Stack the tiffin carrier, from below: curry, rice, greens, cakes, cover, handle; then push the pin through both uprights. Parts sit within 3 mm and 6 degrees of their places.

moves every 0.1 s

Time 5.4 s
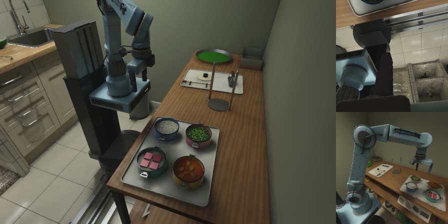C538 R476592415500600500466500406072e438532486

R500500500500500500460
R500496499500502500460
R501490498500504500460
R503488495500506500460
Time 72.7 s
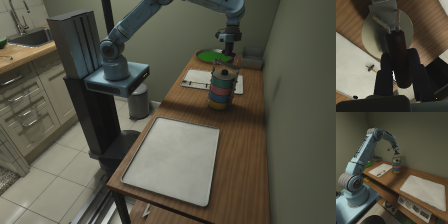C538 R574593479498595470425479437019e496530509

R500504500
R499505500
R499506500
R500507500
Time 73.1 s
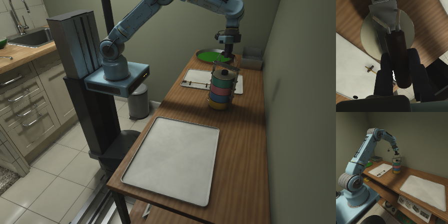C538 R574595479498595470426479436019e496530509

R500508500
R500508500
R500508500
R500508500
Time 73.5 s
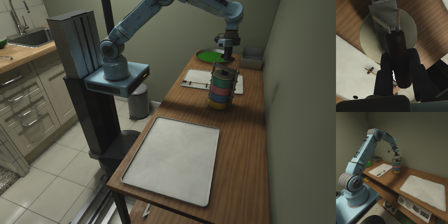C538 R574599479498596470426479436019e497531509

R500508500
hold
hold
hold
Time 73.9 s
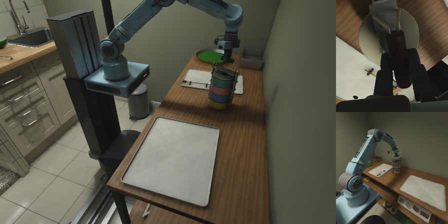C538 R574601479498595470426479436019e498531509

R500500500500502500500
R500500500500506500500
R500500500500511500500
R500500499500516500500
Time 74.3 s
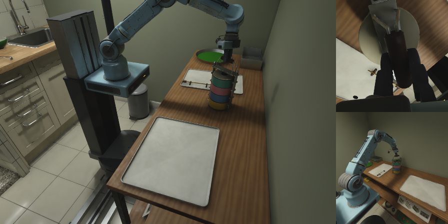C538 R574601479495596471420479444019e499532510

R500501498500519500500
R500501498500519500500
R500501499500520500500
R500501499500520500500
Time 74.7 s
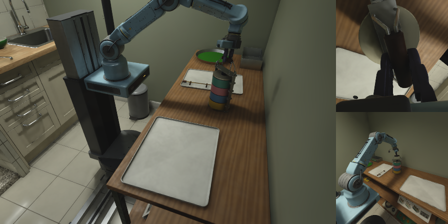C538 R574601479487596473408479468019e502537510

R500501498500520500500
R500501498500521500500
R499501498500521500500
R499501499500520500500
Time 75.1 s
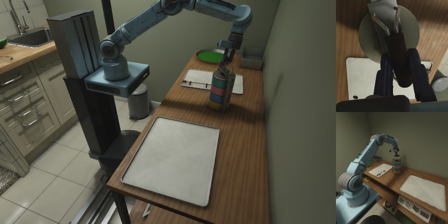C538 R574601478481596478402479496019e505541510

R499501499500520500500
R500501498500520500500
R500501498500519500500
R499501498500520500500
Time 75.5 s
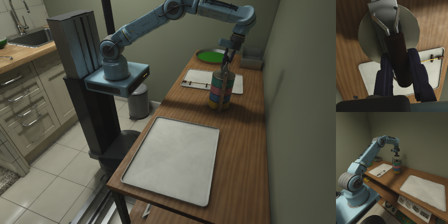C538 R574601478475596485405479523019e508546508

R499501498500519500500
R499501498500519500500
R500501499499518500500
R499501499499517500500
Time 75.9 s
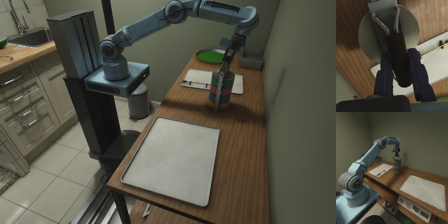C538 R573601477471595492415478548019e510551506

R500501499499513499500
R500501499500509500500
R500501499500505500500
hold
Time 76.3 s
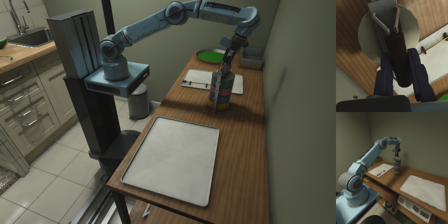C538 R573601477471596495420479556019e511552505

hold
hold
R500502500500501500515
hold
